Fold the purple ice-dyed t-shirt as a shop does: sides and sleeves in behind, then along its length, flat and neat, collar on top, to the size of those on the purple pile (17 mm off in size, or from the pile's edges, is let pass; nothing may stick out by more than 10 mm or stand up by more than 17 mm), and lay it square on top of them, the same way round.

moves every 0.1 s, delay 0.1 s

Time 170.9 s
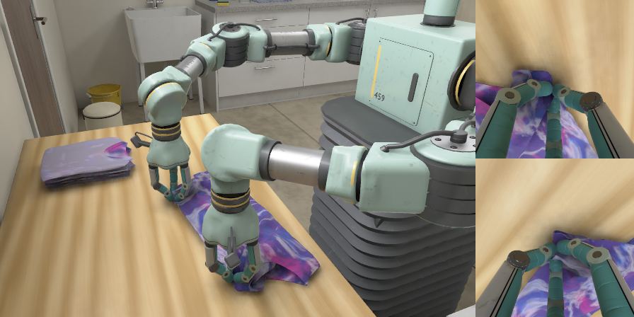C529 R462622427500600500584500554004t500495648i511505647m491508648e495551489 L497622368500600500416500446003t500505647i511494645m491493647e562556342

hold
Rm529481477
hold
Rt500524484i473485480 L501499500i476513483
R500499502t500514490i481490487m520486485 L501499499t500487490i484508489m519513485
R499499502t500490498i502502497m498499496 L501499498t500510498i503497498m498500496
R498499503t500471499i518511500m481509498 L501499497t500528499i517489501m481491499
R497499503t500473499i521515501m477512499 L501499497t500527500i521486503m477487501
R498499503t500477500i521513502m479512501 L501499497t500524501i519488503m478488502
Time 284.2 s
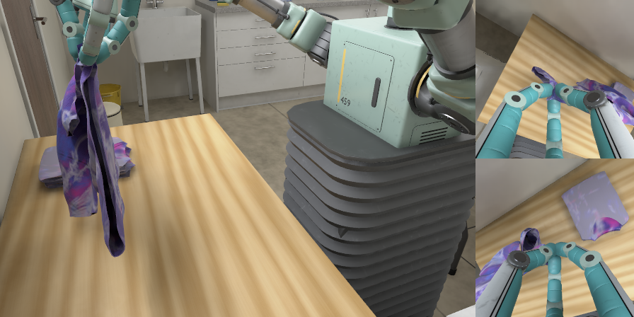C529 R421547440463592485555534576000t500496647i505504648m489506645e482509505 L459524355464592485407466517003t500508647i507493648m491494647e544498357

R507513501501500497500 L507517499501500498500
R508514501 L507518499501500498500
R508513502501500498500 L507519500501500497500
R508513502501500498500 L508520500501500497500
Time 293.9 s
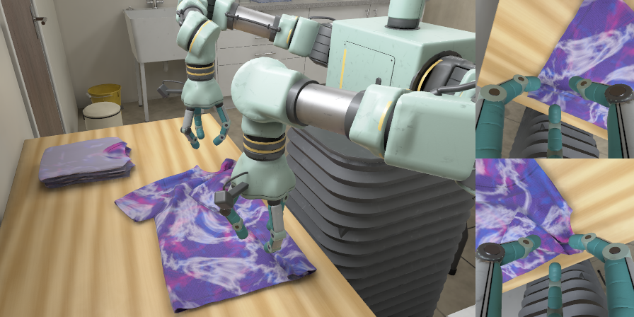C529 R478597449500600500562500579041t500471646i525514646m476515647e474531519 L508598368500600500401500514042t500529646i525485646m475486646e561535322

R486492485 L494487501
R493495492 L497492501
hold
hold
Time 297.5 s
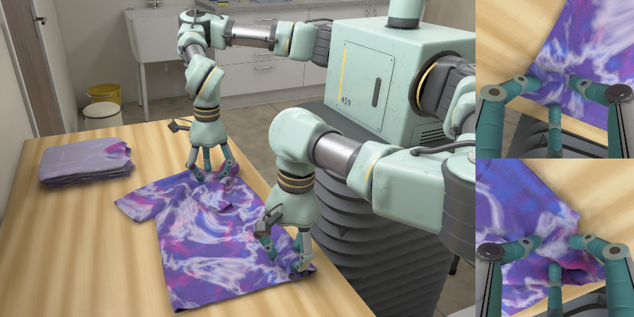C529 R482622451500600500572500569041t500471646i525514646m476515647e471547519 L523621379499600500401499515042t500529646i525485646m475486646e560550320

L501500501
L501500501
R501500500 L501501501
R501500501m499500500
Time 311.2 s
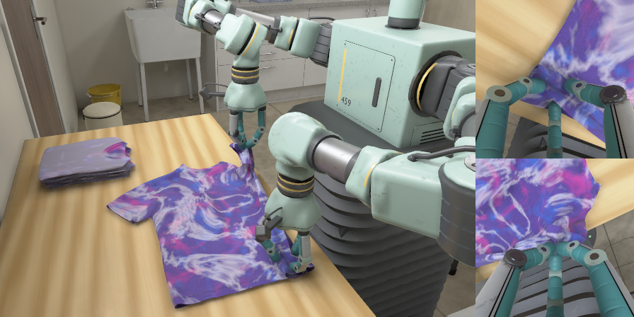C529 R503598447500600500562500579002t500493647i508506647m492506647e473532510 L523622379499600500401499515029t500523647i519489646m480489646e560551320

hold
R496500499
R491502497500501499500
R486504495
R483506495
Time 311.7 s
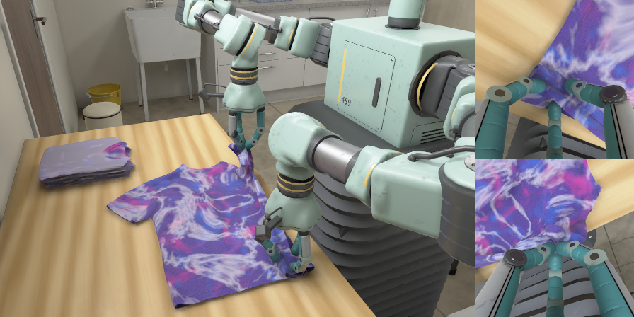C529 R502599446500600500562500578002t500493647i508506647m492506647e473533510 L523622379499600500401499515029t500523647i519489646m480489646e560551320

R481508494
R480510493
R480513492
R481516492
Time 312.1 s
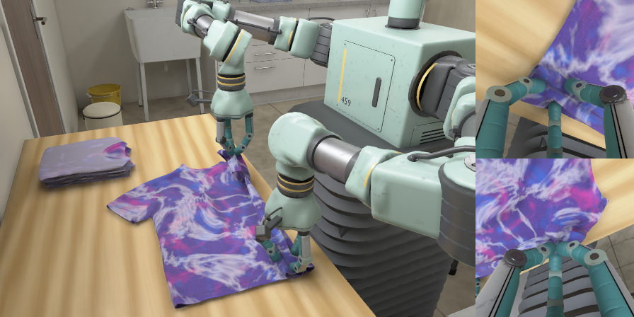C529 R495602444501600500563500578002t500493647i508506647m492506647e472535510 L523622379499600500401499515029t500523647i519489646m480489646e560551320

R482519493
R483519493
R485520494
R487520495
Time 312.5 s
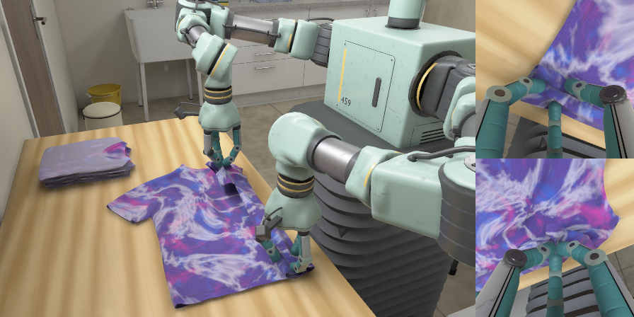C529 R489608441501600500563499578002t500493647i508506647m492506647e471539508 L523622379499600500401499515029t500523647i519489646m480489646e560551320

R490520497
R492519498
R494516498
R496514498
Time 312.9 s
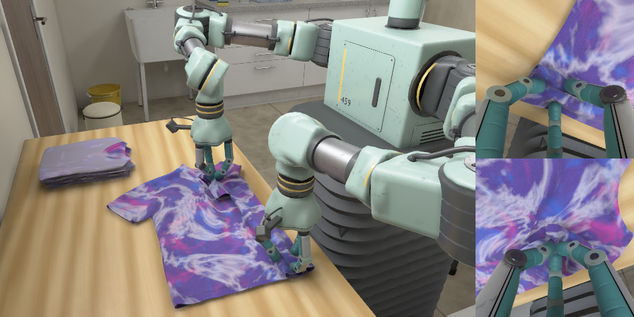C529 R484616439501600500563500578002t500493647i508506647m492506647e470543507 L523622379499600500401499515029t500523647i519489646m480489646e560551320

R498508499
R499504500
hold
hold
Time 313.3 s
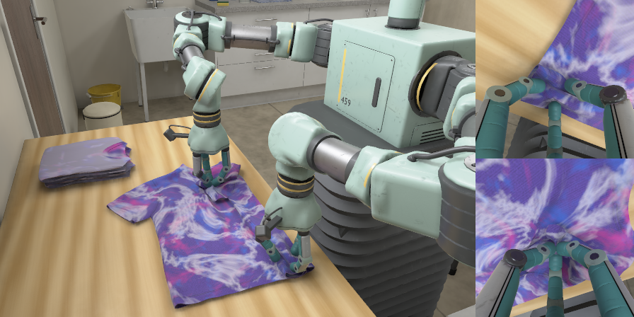C529 R483620439501600500563500578002t500493647i508506647m492506647e470546506 L523622379499600500401499515029t500523647i519489646m480489646e560551320

hold
R498499503500499501500t500523486i474483479m528483478
R496500504t500513491i483489486m518488486
R494501505t500494497i501499495m500499495
R494502505t500481499i514507499m486507499
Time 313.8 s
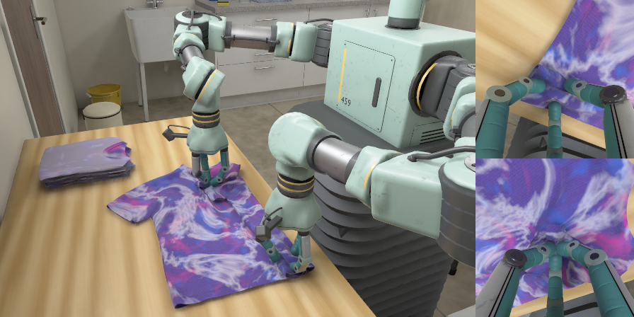C529 R482620439500600500562500579002t500492647i508506647m492505647e470546507 L523622379499600500401499515029t500523647i519489646m480489646e560551320

R496502504t500480500i517509500m483509500
R498501503t500483501i516509502m483510502
Rt500494500i507504501m492505501
R500499501t500500501i502501501m498501501
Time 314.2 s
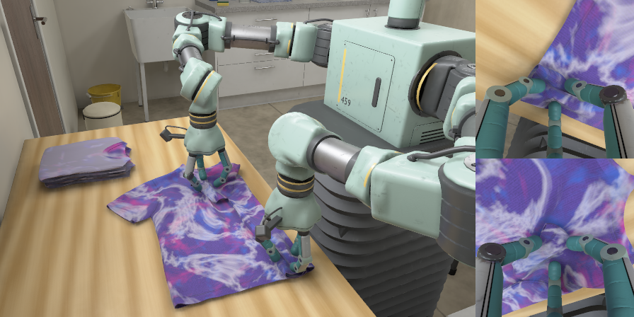C529 R480621441500600500562500579039t500472646i523514646m476514646e470546508 L523622379499600500401499515029t500523647i519489646m480489646e560551320

hold
Rt500505499i494496498m507496498
Rt500512495i484491493m516491493
hold
R501498500t500505499i493496498m507496498
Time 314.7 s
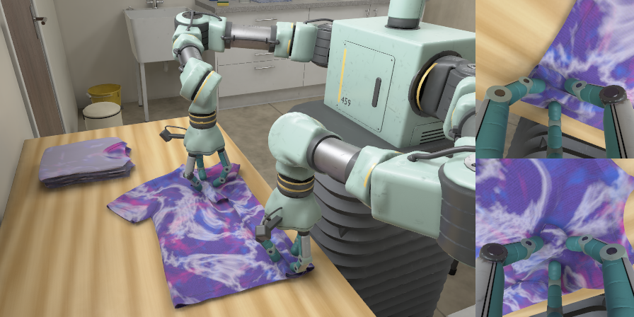C529 R480621441500600500562500579028t500477645i519511644m482511645e470547509 L523622379499600500401499515029t500523647i519489646m480489646e560551320

Rt500499502i501501502m499501502
R501496500i504502503m496502503
R501494501i504502503m496502503
R500489501t500499501
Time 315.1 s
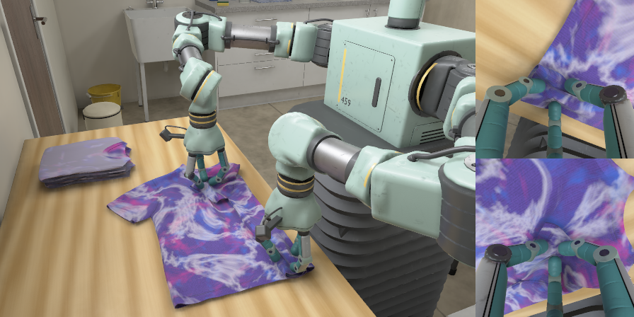C529 R480621440500600500562500579016t500481645i513508643m487507643e470546508 L523622379499600500401499515029t500523647i519489646m480489646e560551320

R500484502t500493502i509505503m492505503
R500477504t500492502i509505502m491505502
R500471507
R500468511t500497500
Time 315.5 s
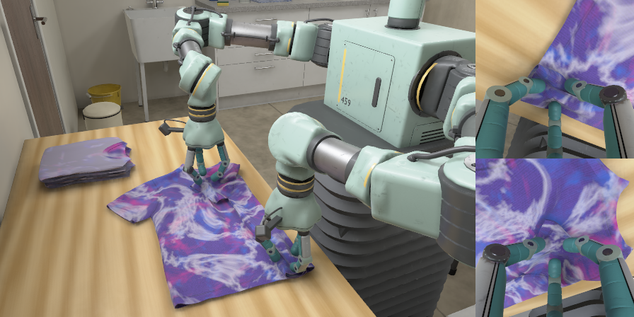C529 R480616441500600500562500578030t500476647i520511646m481511646e470543509 L523622379499600500401499515029t500523647i519489646m480489646e560551320

R499468515
R500472516
R500477515
R501485511
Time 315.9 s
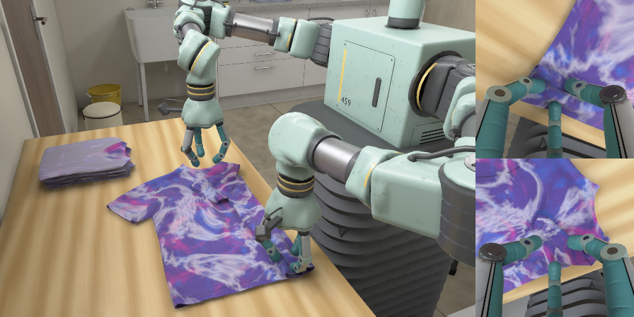C529 R479605445500600500562501579038t500473647i523513647m477513647e472537515 L523622379499600500401499515029t500523647i519489646m480489646e560551320

hold
hold
hold
R507502506
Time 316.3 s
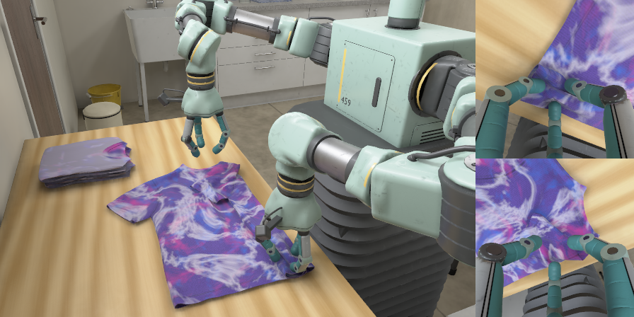C529 R479602448500600500562500579038t500473647i523513647m476513647e473534517 L523622379499600500401499515029t500523647i520489646m480489646e560551320

R513505512
R518510517
R519515518
R518521517501500500500
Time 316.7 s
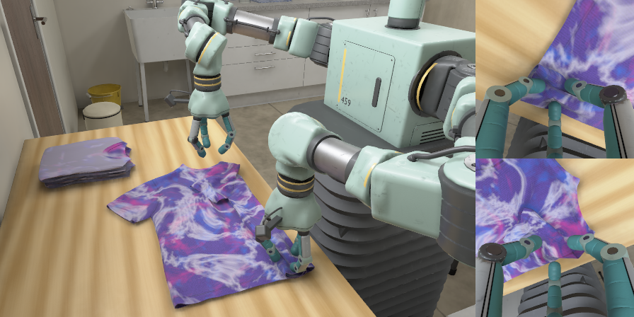C529 R483604452500600500562500579038t500473647i523513647m476513647e473536520 L523622379499600500401499515029t500523647i520489646m480489646e560551320

R517524515
R514526513
R513526512
R511524511
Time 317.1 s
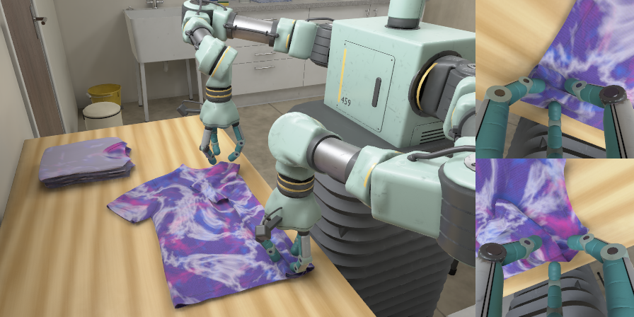C529 R489613457500600501562500579038t500473647i523513647m476513647e473541523 L523622379499600500401499515029t500523647i520489646m480489646e560551320

R510521508
R506515506
R505510504
hold
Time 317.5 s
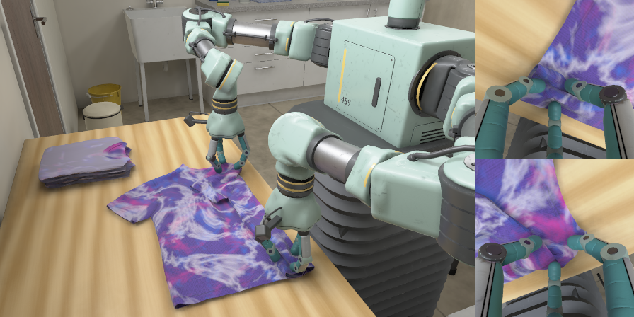C529 R492620460500600501562500579038t500473647i523513647m476513647e473546525 L523622379499600500401499515029t500523647i520489646m480489646e560551320

R502501501
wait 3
R500500500
L501500500
R501501500
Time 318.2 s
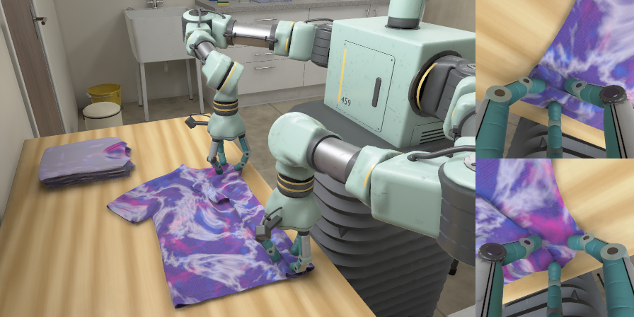C529 R492621460500600501562500579038t500473647i523513647m476513647e473547525 L523622379499600500401499515029t500523647i520489646m480489646e560551320

hold
hold
R500500502
R499501503500499500500
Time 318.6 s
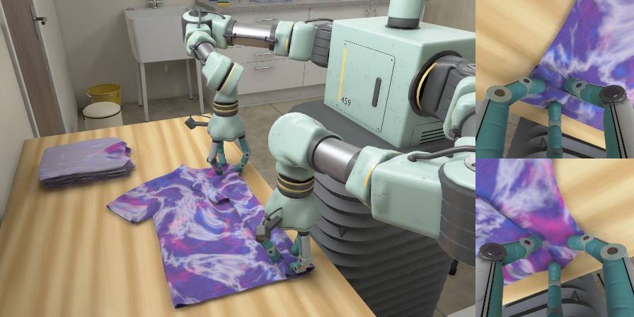C529 R492622460500600501562500579038t500473647i523513647m476513647e473548525 L523623379499600500401499515029t500523647i520489646m480489646e560551320

R498501505m500501500
R497501506500498500500 L500500501
R497500506500498500500
R497500506500498500500
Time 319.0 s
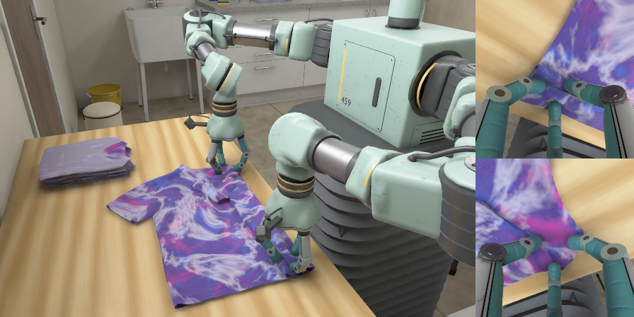C529 R491622461500600501561500579038t500473647i523513647m476513647e473548527 L523623379499600500401499515029t500523647i519489645m480489646e560551320

R497500506500498500500
R497500507500498500500
R497500507500498500500
R498500506500498500500
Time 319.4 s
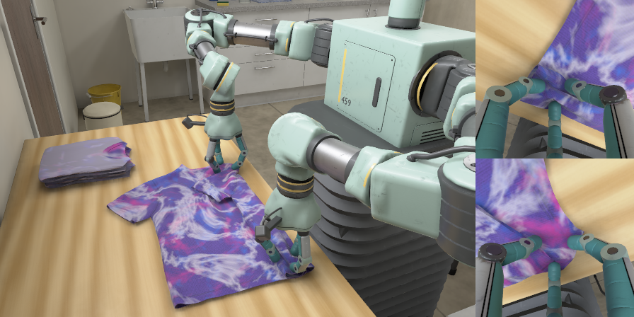C529 R490622463500600500559500581038t500473647i523513647m476513647e474548529 L523623379500600500401500514029t500523647i519489645m480489646e560551320

R498500506500498500500
R498499506
R498499505500498501500m501501500
R499500503 Li501500501
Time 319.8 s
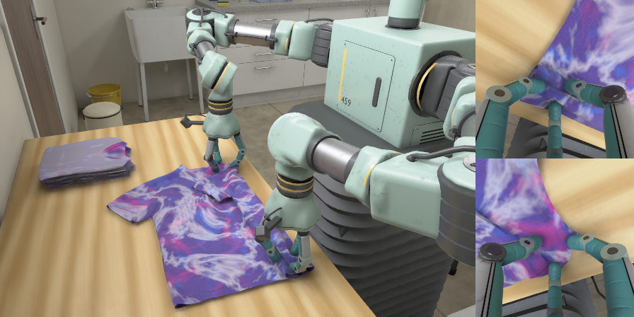C529 R489623465501600500557499582038t500473647i523513647m476514647e475548532 L523623379500600500401500514029t500523647i519488645m480489646e560551320

hold
R500500500500500500500 L501500500
hold
Rm500499500
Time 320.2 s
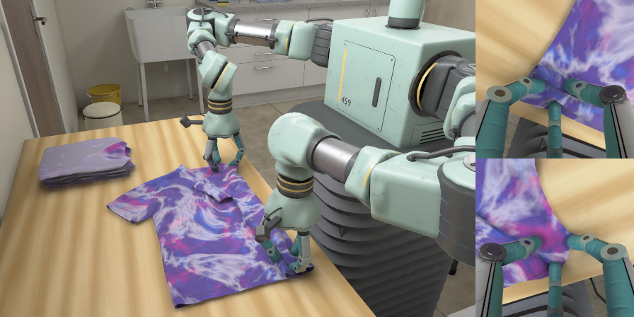C529 R488623466500600500556500583038t500473647i523513647m477514647e475548532 L523623379500600500401500514029t500523647i519489646m480489646e559551320

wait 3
R501495500t500501500i499499500m501499500 L501496501t500497499i497502499m504502499
R501491500t500509497i489494496m511493496 L501491501t500493497i493504497m508505497
R501484500t500517493i479488489m521488489 L501485501i492505497m508505497
R501480500t500521491i474485485m526485485 L500480500i495503498m505503498
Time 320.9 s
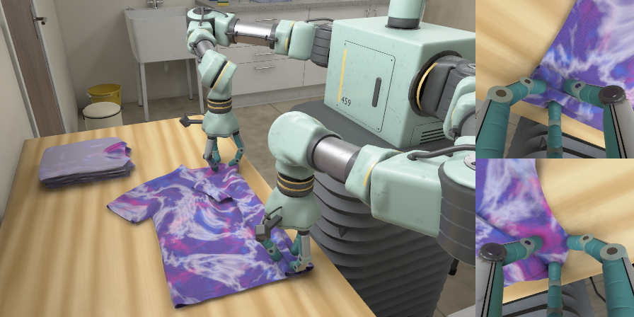C529 R488622466500600500556500583033t500475646i521512646m479512646e475547533 L523622379500600500401500515023t500520646i517490645m483490645e560550320

R498479498500501500500i482489489m518490489 L498480499500498500500t500500501i500500501m501500501
R497484497t500489506i514508508m487508508 L497484499t500502502i503498502m498498502
Ri514510509 L497491499500498500500t500506502i507496503m492496503
R499496499 Lm493496502
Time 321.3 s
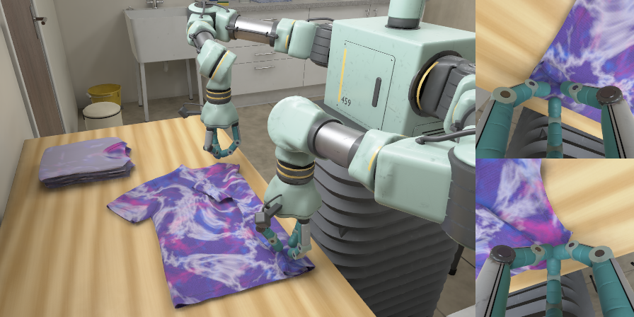C529 R487616465500600500557500582001t500489641i507502639m493503639e475543533 L522616379499600500401499513016t500517645i513492644m487492644e560547320

Lt500504501
hold
R500497499 L499497500500499500500
R496493496 L496493498500498500500
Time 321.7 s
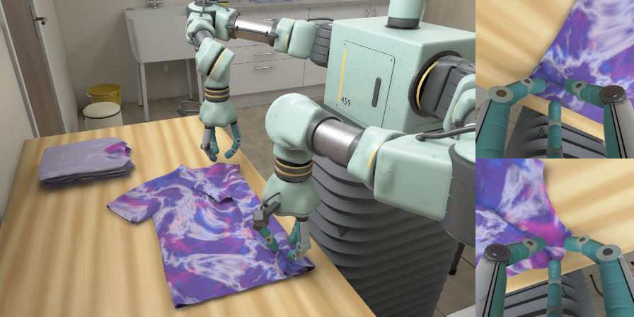C529 R487615465500600500557500582028t500478647i519511647m481511646e475543532 L522615378500600500401500512028t500523646i519489646m481489646e560546320

R492489493 L492489497500496500500
R488486490 L488487495500495500500
R485485488 L485485494500494500500
R482484485499501500500 L482485493500494500500
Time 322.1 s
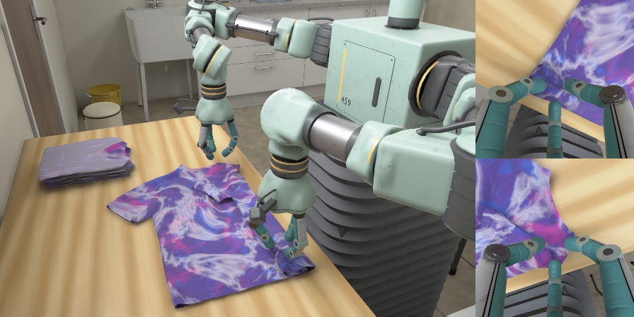C529 R485612463500600500557500582029t500478647i519511647m481511646e475541531 L519612377500600500400500508029t500523646i519489646m480489646e560545321

R478484481 L479485492500493500500
R473484476500502501500 L475485490500492500500
R467486471 L469486487500491500500
R462489465500502501500 L464488485500490500500
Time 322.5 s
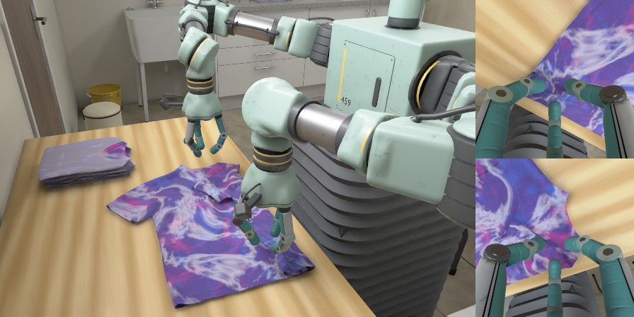C529 R477607456500600500558500582029t500478647i519511647m481511646e474538526 L512607374500600500400500500029t500523646i519489646m480489646e558542322

R457492461500502500500 L461491483500489500500
R454495458 L459494483499489500500
R453498458500502500500 L458496482499489501500
R455501459 L459500483499490501500
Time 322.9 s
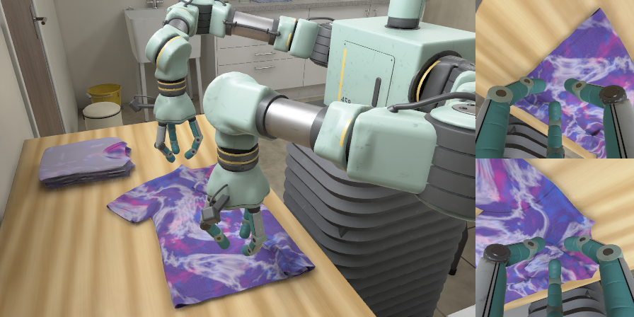C529 R462604443500600501560499580029t500478647i519511647m481511646e472536512 L498604368501600501401501487029t500523646i519489646m480489646e553540325

R458503463499502501500 L462503485500490501500
R462506466 L466506487500491501500
R465508470 L470507488500491501500
R469509474 L473508490499492501500
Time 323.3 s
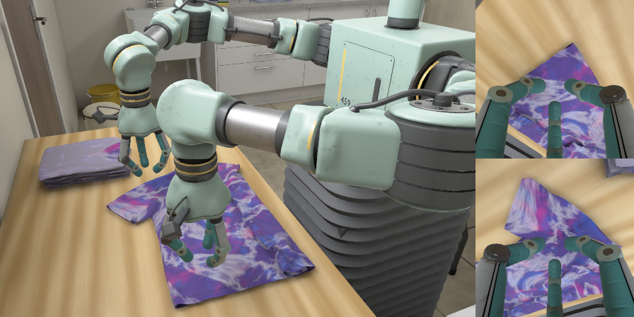C529 R447605429501600500561499579029t500478647i519511647m481511646e471538494 L484605362500600501403501475029t500523646i519489646m480489646e546541330

R473509477500501501500 L476509491499492500500
R476509480 L479509492499493500500
R482507484 L484507494500494500500
R490503492
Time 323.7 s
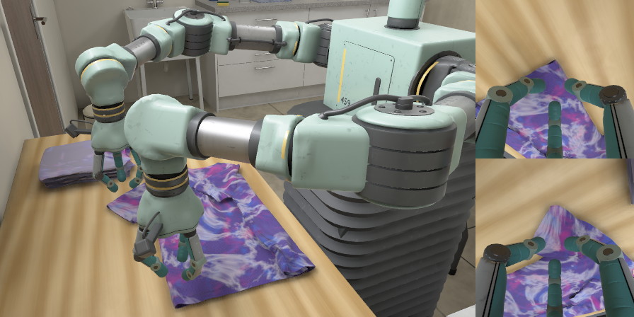C529 R436609420501600501562499579029t500478647i519511647m481511646e473542479 L475609359501600500406501466029t500523646i519489646m480489646e541544334

R497500498 L498500500
L501499501
hold
hold
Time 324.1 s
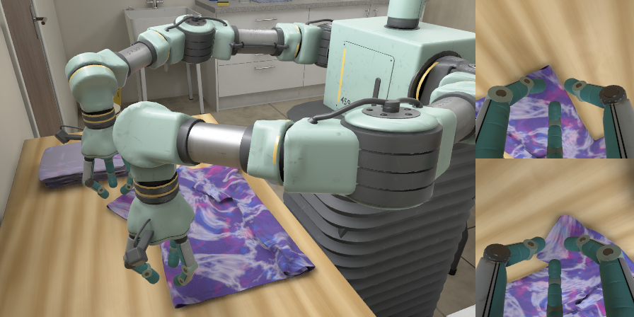C529 R433610417500600501562500579029t500478647i519511647m481511646e475544474 L472610358500600500407500463029t500523646i519489646m480489646e539545335

hold
R502504500 L500503502
R503508500 L500508504
R504514499 L500514505
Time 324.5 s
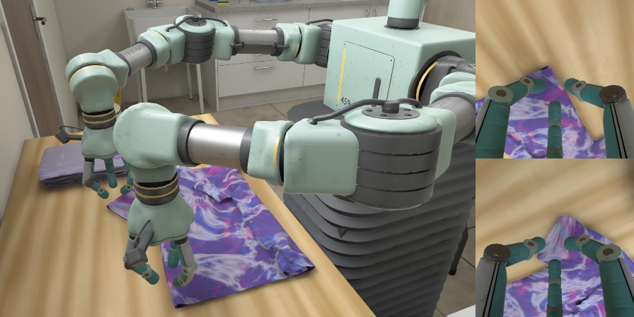C529 R433611417500600500562500579029t500478647i519511647m481511646e475544474 L472611358500600500407500463029t500523646i519489646m480489646e539545335

R504517499499500500500 L500517505
R504519498 L500518505
R504519499 L500518506
R504517499 L499516506
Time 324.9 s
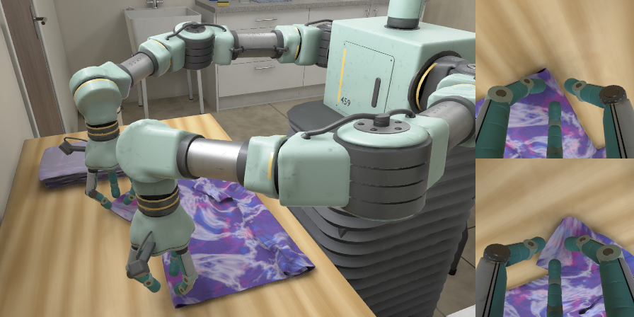C529 R434617416500600500562500579029t500478647i519511647m481511646e474548474 L472617359500600500407500463029t500523646i519489646m480489646e538549336

R504514499 L500513505
L500508503
R502503501
hold
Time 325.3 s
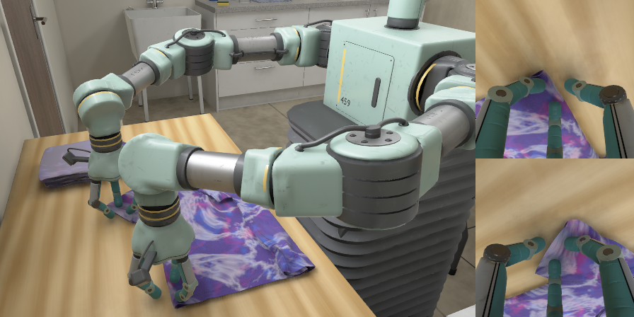C529 R435622415500600500562500579029t500478647i519511647m481511646e474551474 L471622360500600500407500463029t500523646i519489646m480489646e537552336

hold
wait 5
R502498502
hold
hold
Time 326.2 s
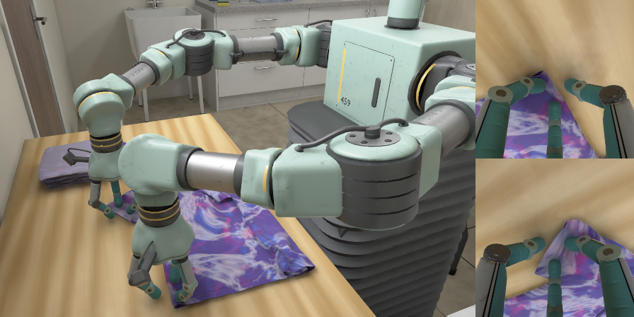C529 R435622415500600500562500579029t500478647i519511647m481511646e474551474 L471622360500600500407500463029t500523646i519489646m480489646e537552336

hold
L501499501
R501500501 L501500501
R501501501 L501501501
R502502501 L501501501
R502502501 L501501501
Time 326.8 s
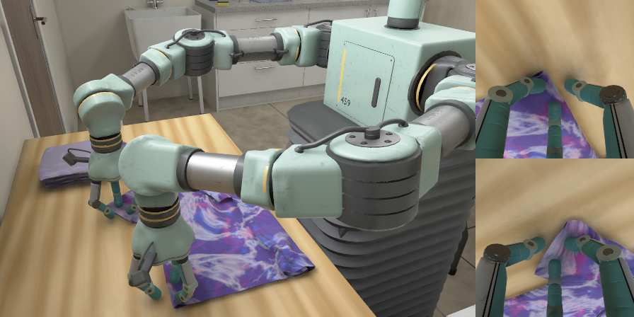C529 R435622415500600500562500579029t500478647i519511647m481511646e474552474 L471622360500600500407500463029t500523646i519489646m480489646e537552336

R502502502 L501501501
R501502502 L501502501
L501502501
L501502501
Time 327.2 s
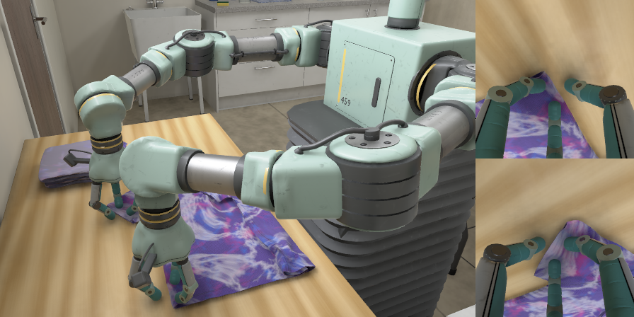C529 R435623416500600500562500579028t500478647i519511646m481511646e474552474 L471623360500600500407500463029t500523646i519489646m481489646e537553336

Li501499501
Rm499501501 Lm499500501
Ri501501501
Li501499501
hold
Rt500504500i497499500m503499500 Lt500496500i498501501m502502501
Rt500505500i496498500m504498500 Lt500495500i497502500m503502500
R502501502t500505500m504498500 L502501501t500495500i496502500m504502500
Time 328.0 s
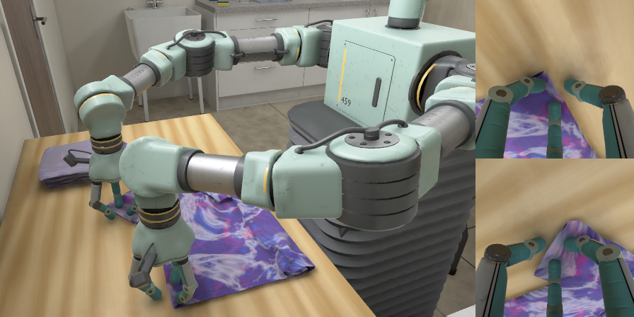C529 R435623416500600500562500579026t500479647i518510646m482511646e474552474 L471623360500600500407500463026t500521647i519489646m481489647e537553336

Rt500505500i496498500m504498500 Lt500495500i496502500m504502500
R502501502t500505500i497498500m504498500 L503501501t500495500i496502500m504502500
R502501502t500505500i497498500 Lt500495500i496502500m504502500
R503501502t500505500i497498501m503498501 Lt500495500i496502500m504502500
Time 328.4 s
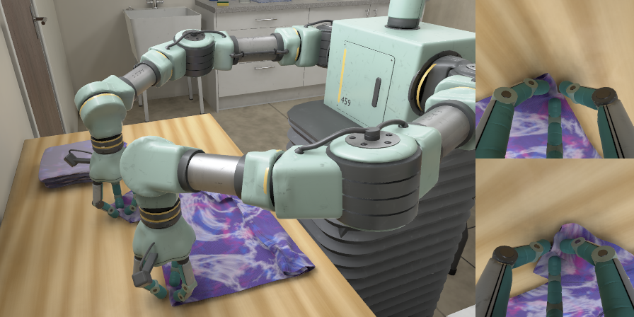C529 R435623416500600500562500579014t500486647i514508646m486508646e474552474 L472623361500600500407500463015t500515647i514492646m486492646e537553336

Rt500505500i497499501m503498501 L502501501t500495500m504502500
R502501503t500505500i497499501m504498501 L503501501t500495500i496502500
R502501503t500505500i496498500m505498500 Lt500495500m504502500
R502501503500501500500t500505500i496498500m505498500 Lt500495500i496502501
